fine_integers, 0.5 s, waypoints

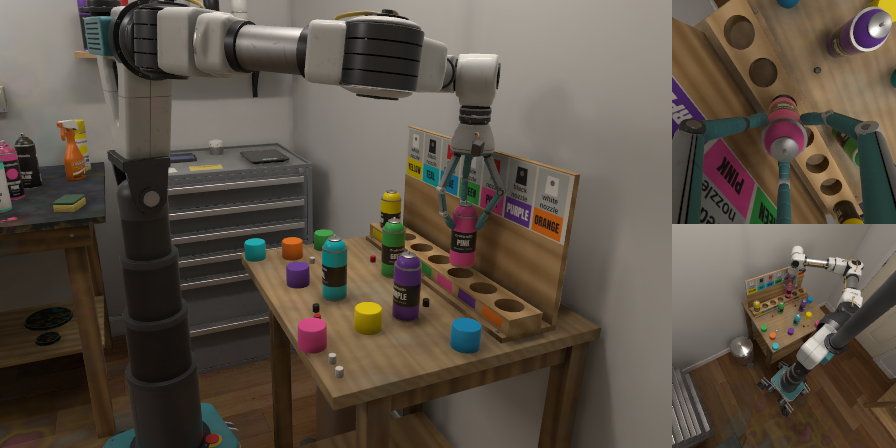R 531 -426 1009, 0 0 -100, -31 95 0, 46, tips 0 -28 198, 24 15 199, -26 15 199. Base. Camera -272 -1122 1364, 54 78 -33, 82 -57 1
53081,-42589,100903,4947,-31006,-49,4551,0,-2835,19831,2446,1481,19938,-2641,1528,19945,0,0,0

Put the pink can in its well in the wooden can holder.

52927,-42541,99768,4935,-31024,-28,3055,0,-901,19241,-165,-46,18969,30,-66,18975,2,-1,-2
